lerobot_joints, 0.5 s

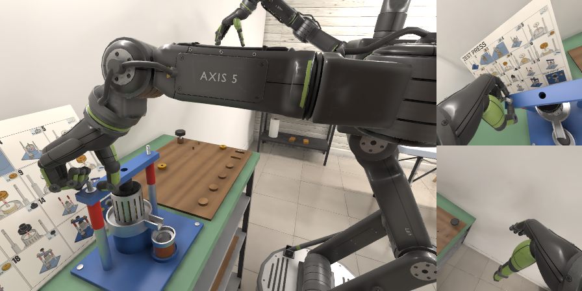R joints 119 43 -86 87 -96 88 -137, 547 -220 415, 0 0 -100, 100 0 0, 96, tips 15 -12 123, 21 106 124, 4 106 125, -13 107 122, -28 104 102. L joints 110 83 -110 79 81 -55 19, 492 600 187, 0 0 -100, -94 -34 0, 12, tips 17 -28 107, 17 -66 108, 6 -43 74, -10 -40 66, -22 -40 58. Torso joints 456. Base. Camera 193 816 416, 32 -85 -41, -93 -37 4
{"right_j1.pos": 118.9, "right_j2.pos": 43.4, "right_j3.pos": -85.7, "right_j4.pos": 86.8, "right_j5.pos": -95.8, "right_j6.pos": 88.4, "right_j7.pos": -136.8, "right_grip.pos": 100, "right_thumb_x.pos": 15.0, "right_thumb_y.pos": -12.0, "right_thumb_z.pos": 123.1, "right_index_x.pos": 21.1, "right_index_y.pos": 105.6, "right_index_z.pos": 124.2, "right_middle_x.pos": 4.0, "right_middle_y.pos": 106.3, "right_middle_z.pos": 125.3, "right_ring_x.pos": -12.5, "right_ring_y.pos": 106.7, "right_ring_z.pos": 121.6, "right_little_x.pos": -28.1, "right_little_y.pos": 104.4, "right_little_z.pos": 102.2, "left_j1.pos": 110.5, "left_j2.pos": 82.9, "left_j3.pos": -109.8, "left_j4.pos": 78.5, "left_j5.pos": 81.0, "left_j6.pos": -55.4, "left_j7.pos": 18.7, "left_grip.pos": 12, "left_thumb_x.pos": 17.1, "left_thumb_y.pos": -28.0, "left_thumb_z.pos": 106.7, "left_index_x.pos": 17.2, "left_index_y.pos": -66.4, "left_index_z.pos": 108.3, "left_middle_x.pos": 6.4, "left_middle_y.pos": -43.5, "left_middle_z.pos": 73.8, "left_ring_x.pos": -9.7, "left_ring_y.pos": -40.3, "left_ring_z.pos": 66.1, "left_little_x.pos": -21.6, "left_little_y.pos": -39.9, "left_little_z.pos": 58.2, "t1.pos": 455.7, "forward.pos": 0.0, "left.pos": 0.0, "turn_left.pos": 0.0}

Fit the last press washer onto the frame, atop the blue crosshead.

{"right_j1.pos": 118.9, "right_j2.pos": 43.5, "right_j3.pos": -85.7, "right_j4.pos": 86.8, "right_j5.pos": -95.8, "right_j6.pos": 88.4, "right_j7.pos": -136.8, "right_grip.pos": 100, "right_thumb_x.pos": 14.9, "right_thumb_y.pos": -12.0, "right_thumb_z.pos": 123.1, "right_index_x.pos": 21.1, "right_index_y.pos": 105.6, "right_index_z.pos": 124.3, "right_middle_x.pos": 3.9, "right_middle_y.pos": 106.3, "right_middle_z.pos": 125.3, "right_ring_x.pos": -12.6, "right_ring_y.pos": 106.7, "right_ring_z.pos": 121.6, "right_little_x.pos": -28.2, "right_little_y.pos": 104.3, "right_little_z.pos": 102.2, "left_j1.pos": 114.6, "left_j2.pos": 82.1, "left_j3.pos": -105.3, "left_j4.pos": 81.7, "left_j5.pos": 79.7, "left_j6.pos": -64.4, "left_j7.pos": 20.3, "left_grip.pos": 15, "left_thumb_x.pos": 17.1, "left_thumb_y.pos": -26.0, "left_thumb_z.pos": 106.7, "left_index_x.pos": 17.2, "left_index_y.pos": -67.4, "left_index_z.pos": 108.3, "left_middle_x.pos": 6.4, "left_middle_y.pos": -43.5, "left_middle_z.pos": 74.2, "left_ring_x.pos": -9.7, "left_ring_y.pos": -40.3, "left_ring_z.pos": 66.3, "left_little_x.pos": -20.8, "left_little_y.pos": -38.8, "left_little_z.pos": 59.8, "t1.pos": 455.7, "forward.pos": 0.0, "left.pos": 0.0, "turn_left.pos": 0.0}
